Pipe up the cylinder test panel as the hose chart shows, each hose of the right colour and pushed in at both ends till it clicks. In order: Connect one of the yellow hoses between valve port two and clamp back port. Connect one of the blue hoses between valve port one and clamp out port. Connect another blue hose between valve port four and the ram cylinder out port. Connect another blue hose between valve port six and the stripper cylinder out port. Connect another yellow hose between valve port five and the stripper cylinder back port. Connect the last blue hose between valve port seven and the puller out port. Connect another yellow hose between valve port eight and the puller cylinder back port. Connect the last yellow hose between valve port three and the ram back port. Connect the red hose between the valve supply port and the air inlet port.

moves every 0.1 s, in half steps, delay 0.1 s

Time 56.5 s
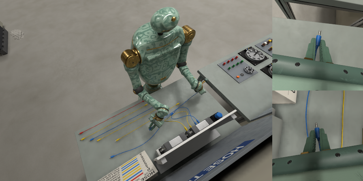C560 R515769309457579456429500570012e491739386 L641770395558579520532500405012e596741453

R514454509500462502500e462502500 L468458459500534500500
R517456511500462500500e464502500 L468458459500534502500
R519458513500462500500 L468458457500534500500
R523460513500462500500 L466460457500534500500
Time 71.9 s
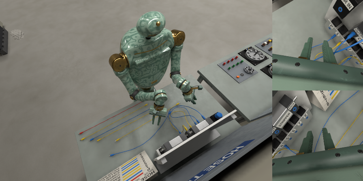C560 R520729307485579440403500524026e485734371 L598729348557579477463500407027e574733416

B495449499
B495447500
B494446500
B494446500
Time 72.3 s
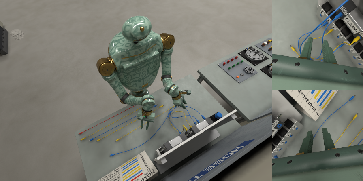C560 R499730299485579440403500524026e464734363 L578729339557579477463500407027e554733408

B494445500
B495446500
B495448500
B495450500
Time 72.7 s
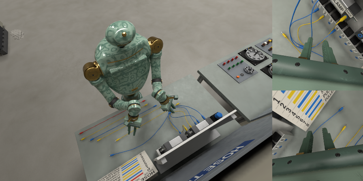C560 R477729290486579440403500524026e443734355 L556729331557579477463500407027e532733400

B495452500
B495456500
B496459500
B496464500
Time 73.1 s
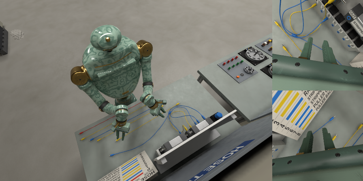C560 R458730283486579440403500524026e424734347 L537729324557579477463500407027e513733392

B497469500
B497474499
B498479499
B499485500
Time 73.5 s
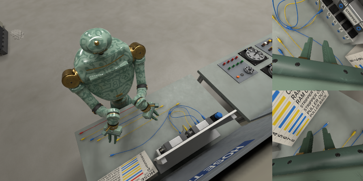C560 R446730278485579441403500524026e411734342 L525729319557579477463500407027e500733387

B499491500
hold
hold
hold
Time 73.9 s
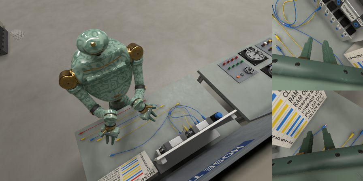C560 R443730277485579440403500524026e407734340 L522729317557579477463500407027e496733385

hold
hold
hold
hold
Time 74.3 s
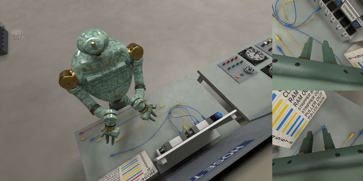C560 R444730277485579440403500524026e407734340 L522729317557579477463500407027e496733385

R495538488500512500500e486506503 L506528506500488500500
R491578476500524500500e472508497 L512558509500476500500e493510520
R487596473500528500500e466506489 L514572509500470500500e485512521
R487596473500528500500e471502485 L512570509500470500500
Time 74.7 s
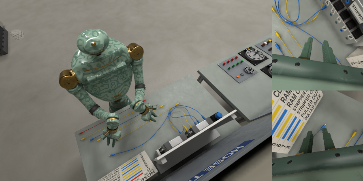C560 R443740274479579443406500535026e404734340 L524737319559579484473500404027e496734388

R487596473500530500500e481498483 L513570511500470500500
R489596474500530498500e489496480 L515570513500470500500
R489596474500528498500e497492478 L515570513500472500500
R489590474498526500500e503490478 L513564511500474500500
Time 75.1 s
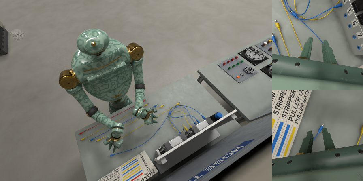C560 R440761268466579449416500554026e400734336 L527753321561579498496500400027e495735390

R491556484498516500500 L506540508500484500500
R496520496500506498500
hold
R500498502
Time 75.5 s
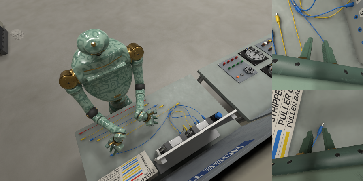C560 R439771265461579452422500562026e401733333 L528760322562579504506500400027e495736390

hold
hold
L500500498
hold
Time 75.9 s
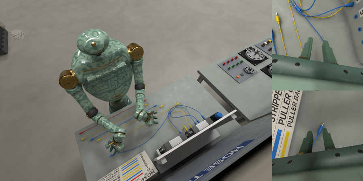C560 R439770265462579452422500562026e401733333 L528760322561579504505500400027e495736390

L500498500
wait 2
L500500500
R496510496500508500500
R494530490500524500500
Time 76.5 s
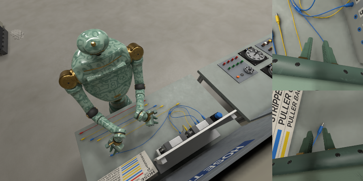C560 R439770265462579452422500562026e401733333 L528760322561579503505500400027e495736390

R491542488500534500500
R491546488500536500500
R490544490500530498500
R488542493500518498500
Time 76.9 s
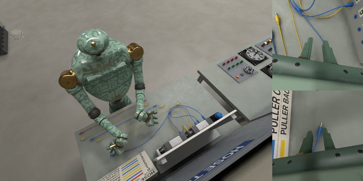C560 R437779263452579461437499578026e408729330 L529760322561579503505500400027e495736390

R490532494
R496514496500502500500
hold
hold
